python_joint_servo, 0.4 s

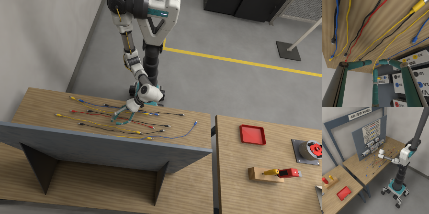R joints 8 -10 -32 98 -52 -102 14, 520 -158 913, 41 -60 -69, 91 20 36, 25, tips 0 -19 199, 16 9 200, -17 10 199. Torso joints 457. Base. Camera 911 23 1964, -45 7 -89, -10 99 13
arm.servo_j([0.139, -0.166, -0.565, 1.715, -0.911, -1.779, 0.241])
arm.gripper.move(0.025)
arm.move_thumb(0.000, -0.019, 0.199)
arm.move_index(0.016, 0.009, 0.200)
arm.move_middle(-0.017, 0.010, 0.199)
torso.move(0.457)
base.move(0.000, 0.000, 0.000)

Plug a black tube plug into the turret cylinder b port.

arm.servo_j([0.256, -0.182, -0.380, 1.563, -0.927, -1.862, 0.387])
arm.move_thumb(0.000, -0.020, 0.200)
arm.move_middle(-0.017, 0.010, 0.200)
